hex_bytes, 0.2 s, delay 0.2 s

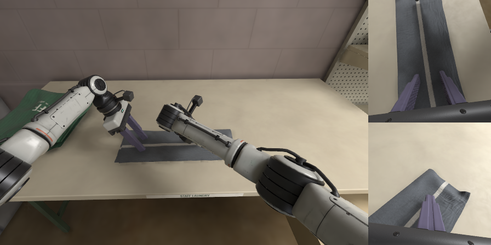R 104 488 482, 55 73 41, 59 1 -81, 0. L -158 490 470, 42 91 1, 3 0 -100, 50. Base. Head 0 40. Camera 1335, 0 64 77, 100 0 0

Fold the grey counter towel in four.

7E8805817800800800FF480080081F8008008009C3800800800800800
